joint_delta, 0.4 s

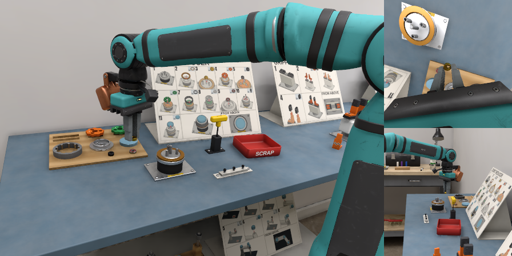R joints -25 -4 106 0 78 0, 557 234 943, 0 0 -100, -42 91 0, 17. Camera -116 491 1258, 77 -52 -37, -53 -84 8

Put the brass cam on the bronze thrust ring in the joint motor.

R536445541501514664483
